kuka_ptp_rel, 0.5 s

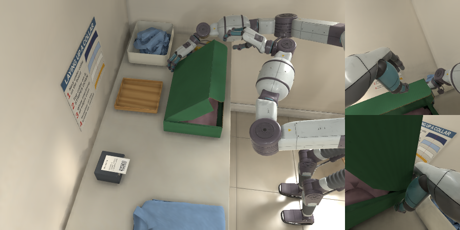R joints 77 46 -57 57 -64 43 118, 917 -391 68, 26 23 -94, 69 63 35, 80, tips 21 7 153, 30 108 154, 6 108 154. L joints 94 6 -85 115 -12 -92 92, 650 -296 363, 70 -32 -64, -67 1 -74, 52, tips 21 -22 154, 30 -93 155, 6 -95 155. Torso joints 487. Base. Camera 787 871 1290, 8 -60 -80, -99 -13 0

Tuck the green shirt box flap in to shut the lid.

R: PTP_REL {A1 0.11, A2 0.17, A3 -0.01, A4 0.28, A5 -0.05, A6 -0.04, A7 0.19}
L: PTP_REL {A1 -0.07, A2 0.70, A3 -0.15, A4 -4.12, A5 -0.23, A6 4.68, A7 1.22}
L: GRIP(45.1)
L: SET_thumb({thumb_x 0.1, thumb_y -7.4, thumb_z -0.6})
L: SET_index({index_x -0.3, index_y 2.7, index_z -0.7})
L: SET_middle({middle_x 0.0, middle_y 0.9, middle_z -0.2})
SET_torso({t1 -0.9})
